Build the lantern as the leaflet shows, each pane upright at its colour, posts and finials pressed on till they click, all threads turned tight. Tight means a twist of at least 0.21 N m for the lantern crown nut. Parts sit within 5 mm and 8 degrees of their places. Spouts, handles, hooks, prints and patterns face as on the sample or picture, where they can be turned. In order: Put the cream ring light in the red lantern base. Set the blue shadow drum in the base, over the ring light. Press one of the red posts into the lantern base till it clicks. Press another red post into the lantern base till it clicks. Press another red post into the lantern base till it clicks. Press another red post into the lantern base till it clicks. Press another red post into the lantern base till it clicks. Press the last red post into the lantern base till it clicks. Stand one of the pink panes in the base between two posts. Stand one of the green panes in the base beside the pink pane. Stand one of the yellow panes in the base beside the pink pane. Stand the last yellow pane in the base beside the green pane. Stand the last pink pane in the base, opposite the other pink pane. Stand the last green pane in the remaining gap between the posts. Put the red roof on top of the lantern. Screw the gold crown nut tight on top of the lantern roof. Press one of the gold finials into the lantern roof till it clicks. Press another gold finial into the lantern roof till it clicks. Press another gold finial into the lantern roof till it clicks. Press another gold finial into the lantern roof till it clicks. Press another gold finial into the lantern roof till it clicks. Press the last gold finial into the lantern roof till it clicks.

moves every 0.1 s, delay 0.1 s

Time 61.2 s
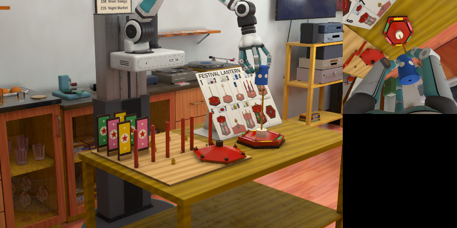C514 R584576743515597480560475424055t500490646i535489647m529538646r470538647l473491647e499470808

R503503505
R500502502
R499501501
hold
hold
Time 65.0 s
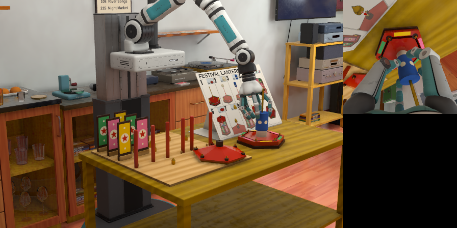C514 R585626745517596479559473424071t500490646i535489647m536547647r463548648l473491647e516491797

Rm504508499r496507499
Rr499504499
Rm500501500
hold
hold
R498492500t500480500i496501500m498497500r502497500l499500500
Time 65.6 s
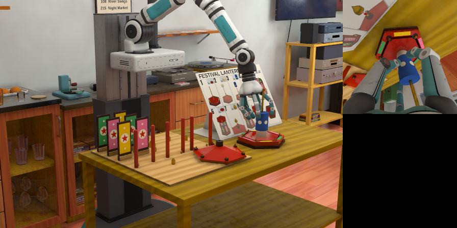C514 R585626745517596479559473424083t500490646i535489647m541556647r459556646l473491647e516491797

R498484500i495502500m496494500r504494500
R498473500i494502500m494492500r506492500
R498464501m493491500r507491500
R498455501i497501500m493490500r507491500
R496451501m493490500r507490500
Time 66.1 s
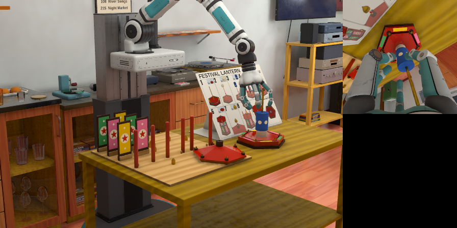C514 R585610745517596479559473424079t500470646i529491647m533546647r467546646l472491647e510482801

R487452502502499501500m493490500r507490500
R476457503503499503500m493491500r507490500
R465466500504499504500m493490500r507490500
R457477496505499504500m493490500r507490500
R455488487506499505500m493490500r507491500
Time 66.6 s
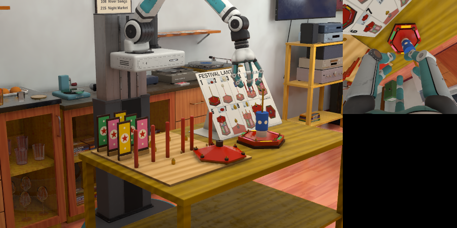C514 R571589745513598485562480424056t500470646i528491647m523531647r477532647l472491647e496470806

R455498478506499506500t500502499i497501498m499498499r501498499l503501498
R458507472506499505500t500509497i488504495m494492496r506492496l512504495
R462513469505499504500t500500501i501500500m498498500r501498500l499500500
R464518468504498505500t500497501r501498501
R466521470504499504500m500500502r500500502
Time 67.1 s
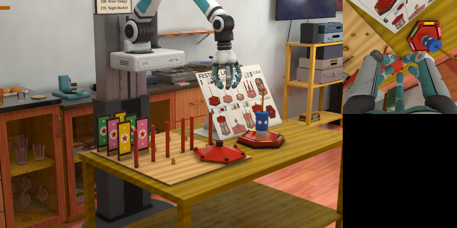C514 R549594730504600495565494424043t500472646i525492646m518525646r482525646l475492645e492472796

R470524476504499503500i503499501r501499501l497499501
R475525482503499503500
R482523489
R488519494
R492514497
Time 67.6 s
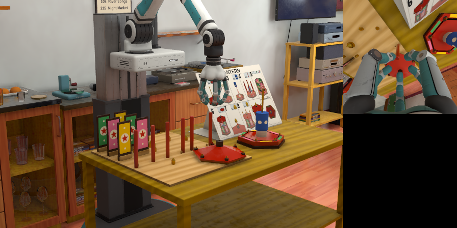C514 R537607721500600500566500425044t500470646i528491646m518524647r482524647l472491646e492479786

R495511499
R498507500
R499504500
hold
hold
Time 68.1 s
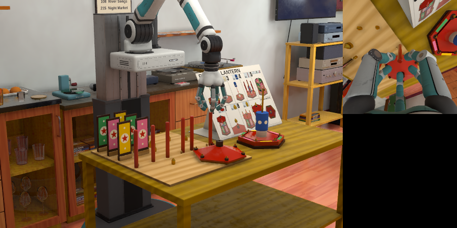C514 R536611721500600500566500425044t500470646i528491646m518524647r482524647l472491646e492481784

hold
hold
hold
R500499501
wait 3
R499506501t500503500i497501500m498497500r502497500l503501500
R499512501t500505500i495501500m497496500r503496500l504501500
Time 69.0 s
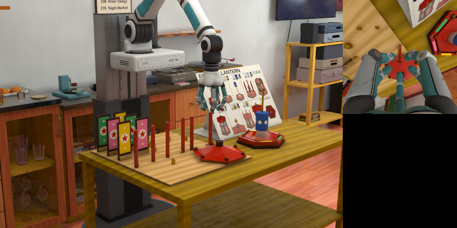C514 R536612721500600500566500425043t500471646i528491647m517524647r483524647l472491646e493482784

R499515500m497496500r503496500
R499514500t500505500i495501500m497496500r503496500l504501500
R498511501t500505500i495502500m497496500r503496500l504501500
R498507501t500505500i495502500m497496500r503495500l504501500
Rt500505500i495502500m497495500r503495500l504502500
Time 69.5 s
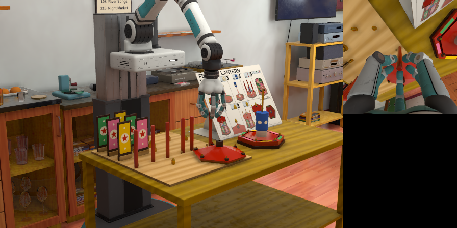C514 R536619721500600500566500425027t500479646i520493647m513518647r487518647l478493646e494485781

R499500500t500505500i495502500m497495500r504495500l504502500
Rt500505500i495502500m497495500r504495500l504502500
Rt500505500i495502500m496495500r504495500l505501500
Rt500505500i494502499m496495499r504495499l505501500
Rt500505500i494502499m496495499r504495499l505501500
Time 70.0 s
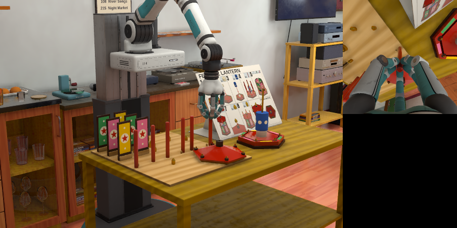C514 R536619721500600500566500425012t500486647i514496647m508511647r492511648l484495647e494485781

Rt500500499i499500500m499499500r501499499l505502500
Rt500499499m499499499l505502500
Rt500510495i488504493m492489493r508489492l510503494
Rt500518491i477507485m486480485r515480485l520506486
Rt500518490i476508483m485480483r515480484l521507484
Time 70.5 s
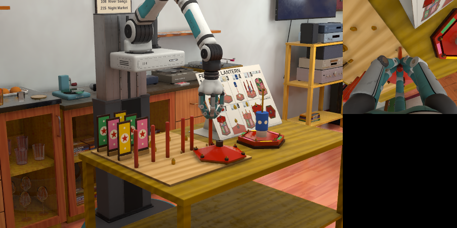C514 R536619721500600500566500425009t500487647i512496647m507510647r493510647l488496647e494485781

R499497500t500516491i478507485m486481485r514481486l519506486
R499493500
R500488500m487481485r514481485
R504481499
R511473497500499500500
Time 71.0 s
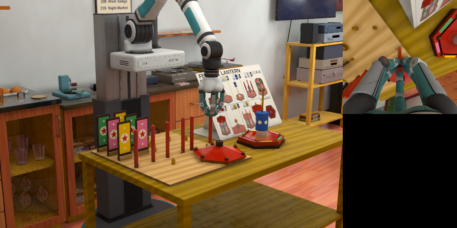C514 R537615721500600500566500425009t500487647i512496647m507510647r493510647l488496646e494483783

R524470493500497500500
R536469490500496500500
R544473490500495500500
R548476493500495500500
R550479497500495500500t500517490i477507484m486480484r515481484l520506486
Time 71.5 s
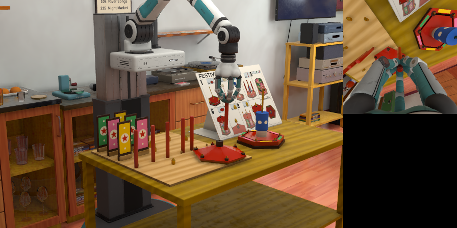C514 R558599716499600500572500430009t500487647i512496647m507510647r493510647l488496646e500487784

R551482501500494499500
R551486506500494499500t500518489i476508483m485479482r516479483l522507484
R551488510500495499500
R550491515500495500500t500519488i475508481m484478481r516478481l523507483
R549495520500494500500
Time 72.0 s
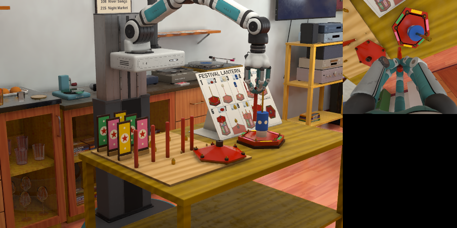C514 R587592720499600500578501438009t500488647i512496647m507510647r493510647l488496646e514500785

R546502526500494499500m485478481
R542508529500495499500
R535516529500496499500t500520487i472509479m483476479r518477479l525508481
R527523527500497499500
R516526520
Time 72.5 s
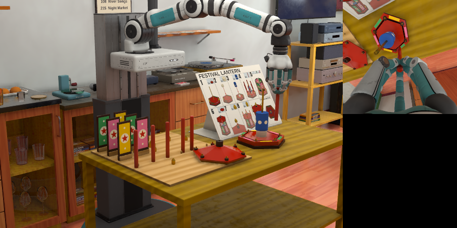C514 R609599735499600500584501445008t500488647i512496647m507510647r493510647l488496646e526514790

R507524512t500521487m483475478r518476479l526508480
R502519506
R500514502t500521486i471509478m483475477r519476478l527508479
R498509501
R498504500
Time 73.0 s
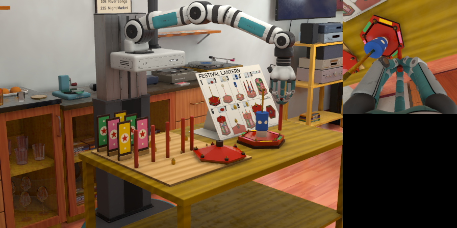C514 R611609739500600500584500445008t500488647i512496647m507510647r493510647l488496646e528519791

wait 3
R498499501
hold
R498502500
R498504500500500499500
R498505500
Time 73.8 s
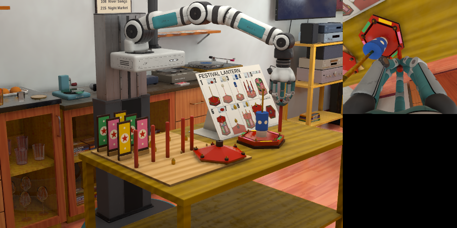C514 R611611738500600500584500445008t500488647i512496647m507510647r493510647l488496646e528520791

R498504500
R498504500
R498504500
R498503500
R498502500
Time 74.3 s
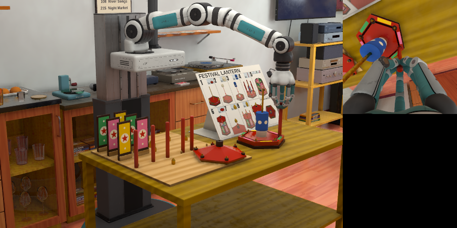C514 R611614738501600500584500445008t500488647i512496647m507510647r493510647l488496646e528521791

R498501501
hold
hold
R498501500
R498502500
R498505500
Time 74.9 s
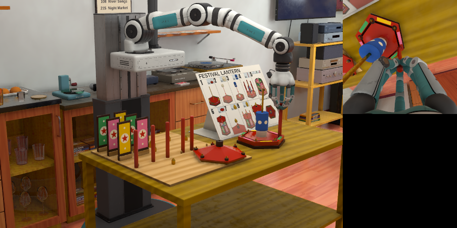C514 R611614738501600500584499445008t500488646i512497646m507510647r493510647l488496646e528521791

R498509501
R498512501
R497515501
Rt500521486m482475478r518475477l526509480
hold
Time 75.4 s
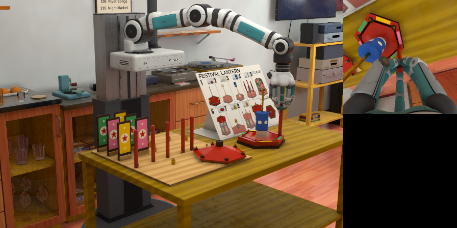C514 R612615738502600500584498445008t500488646i512497646m507510647r493510647l488496646e529523791

R497509501
R497503501
R497500501
R497497501
hold
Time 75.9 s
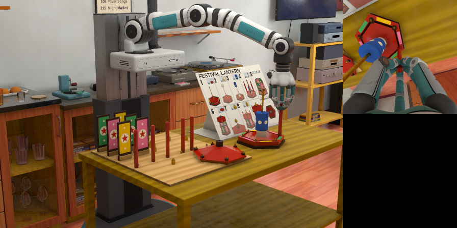C514 R611614738501600500584500445008t500488646i512497646m507510647r493510647l488496646e528521791

hold
hold
hold
R498499501t500511494i484505490m490486490r510486490l514505491
R498500501t500499500i499500500m500499500r500499500l501500500
Ri501500500m500501500r500501500l499500500
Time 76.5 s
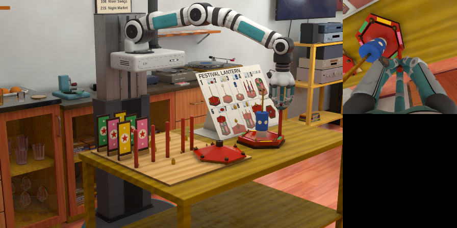C514 R611614738501600500584499445009t500487647i512497647m507510647r492510647l488496646e528521791

hold
Rt500500499i500500499m500500499r500500499l500500499
R498498500t500499499i501500499m501500499r500500499l500500499
R498492500t500495499i505498499m503503499r497503499l496498499
R498482500t500491500i509496500m506507499r495507499l491497500
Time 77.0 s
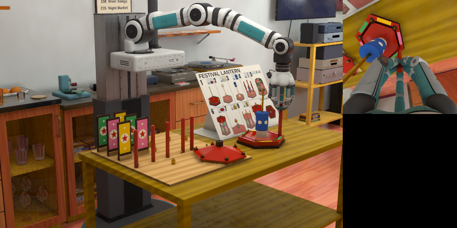C514 R611614739501600500584500445014t500485646i514496646m509512647r491513647l485496646e528520791

R497469500t500489501i511496500m507510499r493510499l489496500
R494460499500499500500t500489501i511496501m507510500r493510500l488496501
R486454496500497500500l493497500
R477454492500495500500l496499501
R465461488500492500500r499501500
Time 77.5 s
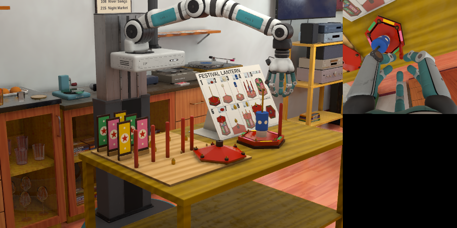C514 R607595737501600500585499448042t500471647i527491647m517523646r483523646l473491646e523505792

R457470486500490500500
R451480484500490500500
R449488483500489501500
R448495482500489501500
R448500482500490501500
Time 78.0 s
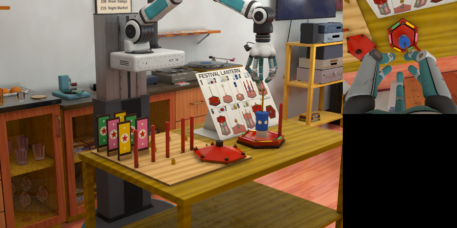C514 R583583729501600500594499466043t500470647i528491647m517524646r483524646l472491647e507486791

R448504482500490501500
R449507482500490500500
R449510482500490500500
R449512483500491501500
R449514483500491501500
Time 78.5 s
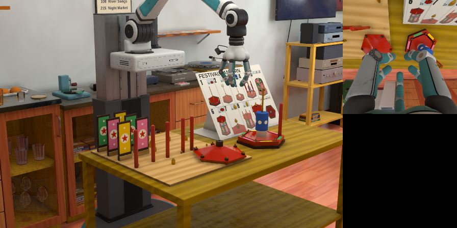C514 R555587718501600500599499484043t500470647i528491647m517524646r483524646l472491647e495479788

R450517483500491501500
R452519483499491500500
R453521484499492500500
R457523486500493501500
R463524488500494501500
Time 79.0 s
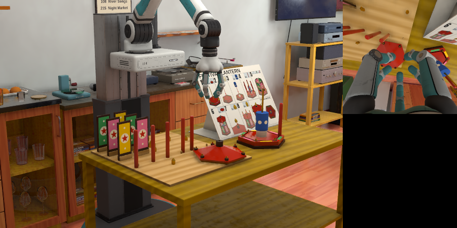C514 R529598709500600500600500501043t500470647i528491647m517524646r483524646l472491647e486479782

R471523491500496500500
R479519493
R487515497
R493512499
R497508500
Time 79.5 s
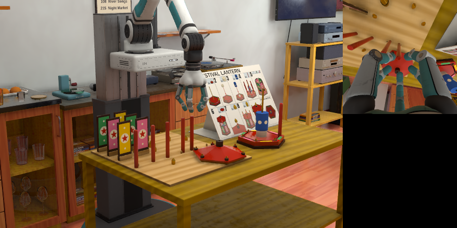C514 R517609705500600501600500506043t500470647i528491647m517524646r483524646l472491647e483483777

R498504500
R499501500
hold
hold
R500505501t500502500i497501500m499499500r501499500l503500500
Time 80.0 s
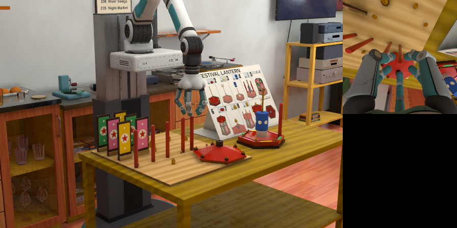C514 R516611704500600500600500506043t500470647i528491647m517524646r483524646l472491647e483484776

R500511501t500506500i494502500m497496500r503496500l506501500
R499515501l506502500
R499515501t500506500i494502500m497496500r503496500l506502500
R499511501t500506500i494502500m497496500r503496500l506502500
R499506500t500505500i494502500m497496500r503496500l506502500
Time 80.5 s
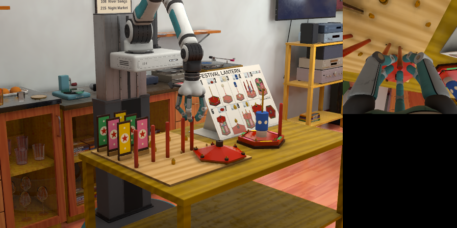C514 R516618705500600500600500506030t500478647i521493647m514520647r486519647l479493647e485488774

R499503501t500506500i494502499m497496500r503496500l506502499
Rt500506500i494502499m497496500r503496500l506502499
Rt500506500i494502500m497496500r503496500l506502500
Rt500506500i495502500m497496500r503496500l505502500
Rt500506500i495502500m497496500r503496500l505502500
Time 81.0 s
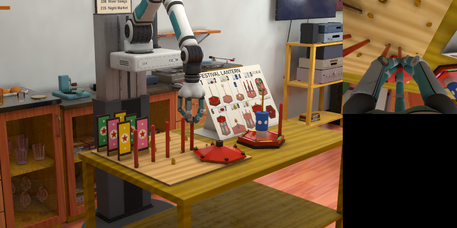C514 R516619705500600500600500506015t500487647i513496647m510514647r490514647l487496647e485488773

Rt500506500i498501500m497495500r503495500
Rt500505497i493502496m496495497r504495497l506502496
Rt500512492i482505488m490486489r511486489l517505488
Rt500519486i473508479m484478480r516478480l527508480
Rt500521485i471509477m482476478r518476478l529509478
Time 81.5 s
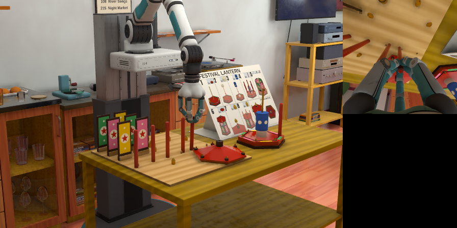C514 R516619705500600500600500506010t500490647i511497647m509512646r491512647l489496646e485488773

R499498500l528509479
R499497500i472509478
R499493500l527510479
R500488501
R504481504500499500500
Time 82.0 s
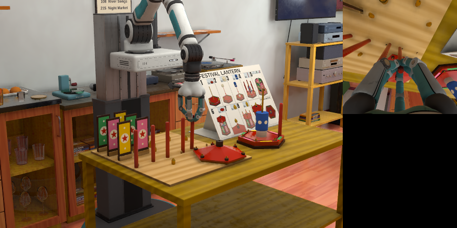C514 R516617704500600500600500506010t500491646i511497646m509512646r491512646l490496646e484487774

R511475509500498500500
R522473517500496500500
R533474524500494500500
R539478529500493500500
R540482533500493500500
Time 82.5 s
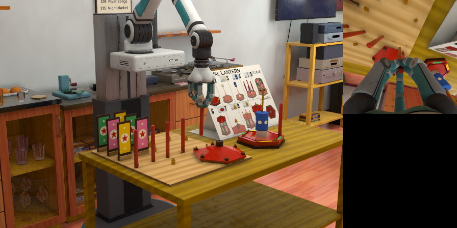C514 R530604714500600500599500514010t500491646i511497646m509512646r491512646l490497646e488479784

R540485534500494500500
R540487534500494500500
R539490535501493500500
R540491535501493499500
R541493534500493499500
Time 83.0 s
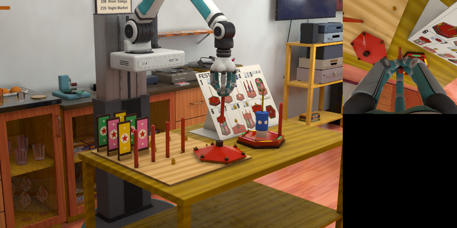C514 R553597734500600500596500527010t500491646i511497646m509512646r491512646l490497646e496476794

R542495533500494500500
R543497531501494500500
R544499529501493499500
R546502525500493499500
R547504522500493499500
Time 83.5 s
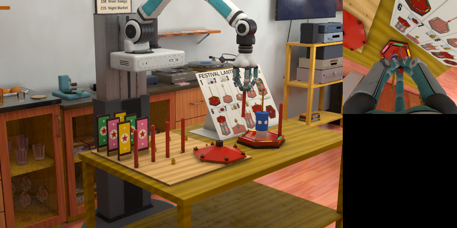C514 R578597750499600500592501539010t500491646i511497646m509512646r491512646l490497646e508480800

R545510516500494499500
R541515509500495500500
R531518504i472508478r519477478l526510479
R519518501500499499500
R509515500
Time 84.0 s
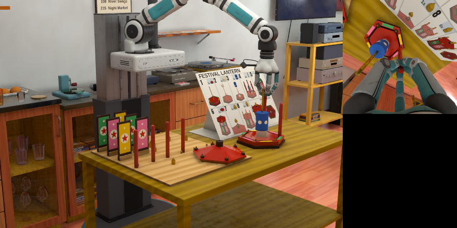C514 R599606755499600500589501546010t500491646i511497646m509512646r491512646l490497646e521494800

R504511500
R501508500
R499505500
hold
hold
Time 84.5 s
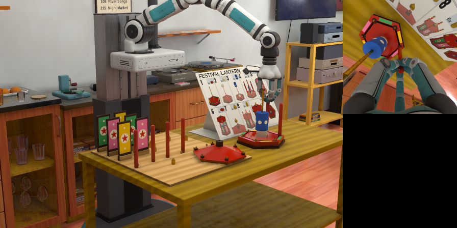C514 R600610755500600500589500546010t500491646i511497646m509512646r491512646l490497646e522497799

hold
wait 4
R497501498501500498500
R495504497502500497500
R496505498502500498500
R498505500
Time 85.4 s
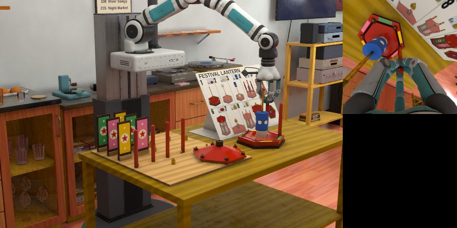C514 R599612754502600502589497546010t500491646i511497646m509512646r492512646l490497646e522497798

R498505500t500519487i472507479m481477479l526510481
R498504500
R498503500
R499503500
hold
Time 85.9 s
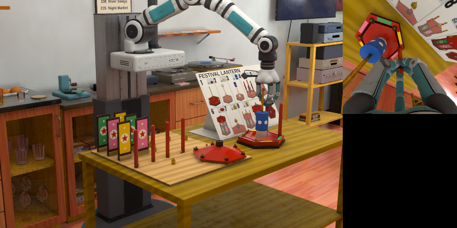C514 R599614754503600502589497546010t500491646i511497646m509512646r491512646l490497646e522499798

hold
R498505500
R498508500
R498511501
R498514501
R497514501t500520486i472509478m483477479r517477479l528509478
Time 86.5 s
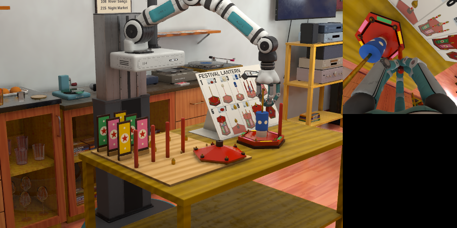C514 R600615754503600502589496546009t500491646i510497646m509512646r492512646l490497646e523500797

hold
R497508501
R497502501
R498499501
R498496500
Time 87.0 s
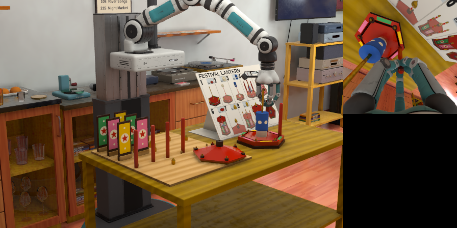C514 R599615754503600502589497546010t500491646i511497646m509512646r491512646l490497646e522499798

hold
hold
R498498500t500515491i478507485m487482486r513481486l521507485
R498499500t500505497i492502496m495493496r505493496l508503496
Rt500499500i500500499m500501500r500501500l499500500
Ri500500499
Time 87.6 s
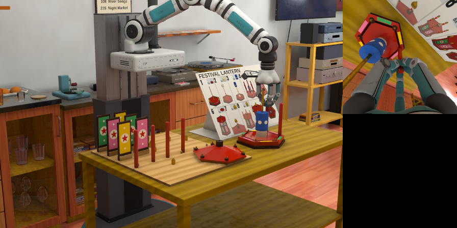C514 R599614754503600502589497546011t500490646i511497647m509513647r491513647l489497647e522499798

Rt500500499i500500499m500500499r500500499
R499498500t500500499i500500499m500500499r500500499l500500499
R499491501t500497499i502499499m501502499r499502499l498499499
R498482501t500491500i507497500m504505500r496505500l493497500
R496470500t500489501i511496500m506508500r494508500l489496500
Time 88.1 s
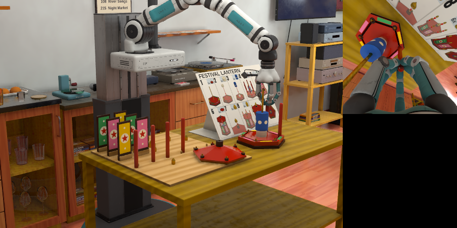C514 R599611754503600502589497546019t500486646i515496646m511516646r489516646l486496646e521497798

R491461499t500488501i511496501m507509501r493509501l488496501
R478459496t500489500i510496500m506509500r494508500l490497500
R464463493499500500500t500493500m504505500
R455472489498500500500m501502500r499502500
R450480486m499499500r500499500
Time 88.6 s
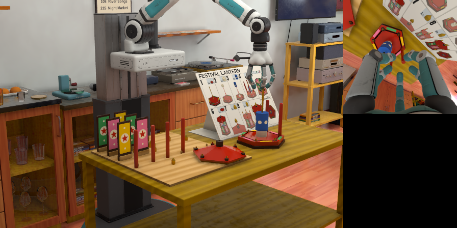C514 R585592751503600500589497546045t500471647i528491646m519526646r482525646l473491646e509481801

R449488481499500500500
R450493477498500500500r501499500
R452497473
R453499471498500501500
R454502469
